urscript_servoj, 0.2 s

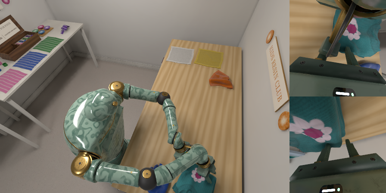R joints 106 3 -105 49 -138 87 50, 744 -112 893, 49 -29 -82, 41 91 -7, 49. L joints 92 11 -81 86 78 -84 79, 618 -58 891, 49 -29 -82, -40 -91 7, 49. Torso joints 220. Base. Camera 500 -345 1894, -20 57 -80, 97 23 -8
servoj([1.8567, 0.0542, -1.8410, 0.8505, -2.4089, 1.5221, 0.8718]) # right
rq_move(141) # right
servoj([1.6048, 0.1840, -1.4173, 1.5066, 1.3565, -1.4729, 1.3795]) # left
rq_move(142) # left
set_torso([0.220])
set_base([0.000, 0.000, 0.0000])

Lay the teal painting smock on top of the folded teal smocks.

servoj([1.8938, 0.0572, -1.8436, 0.8866, -2.4027, 1.5610, 0.8695]) # right
rq_move(125) # right
servoj([1.6330, 0.2053, -1.4040, 1.5456, 1.3999, -1.5107, 1.4011]) # left
rq_move(126) # left
set_base([0.000, 0.000, -0.0004])
